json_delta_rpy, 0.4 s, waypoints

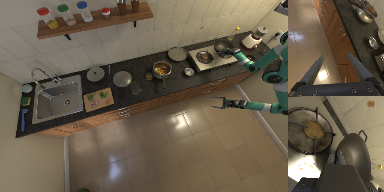R 337 -401 362, 57 -45 -69, 10 -80 60, 9. L 57 206 318, 65 6 -76, 59 -67 45, 80. Base. Camera 302 984 1389, 27 -31 -91, -74 -67 0

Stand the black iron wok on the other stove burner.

{"right": {"position": {"x": 37.7, "y": 108.3, "z": -3.4}, "rotation": {"roll": -1.3, "pitch": 0.9, "yaw": 16.3}, "grip": 0.00}, "left": {"position": {"x": 0.5, "y": -0.9, "z": -0.1}, "rotation": {"roll": -0.1, "pitch": 0.0, "yaw": -0.1}}}
